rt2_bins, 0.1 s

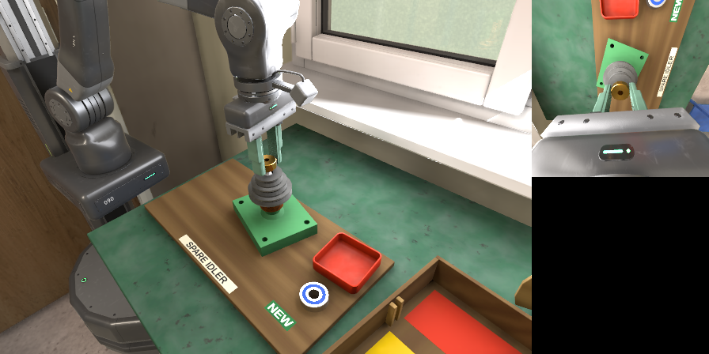R 648 60 152, 1 0 -100, 2 -100 0, 32. Camera 983 -280 482, -57 56 -60, 75 66 -9

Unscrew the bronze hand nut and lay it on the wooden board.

0 128 128 133 128 128 128 255
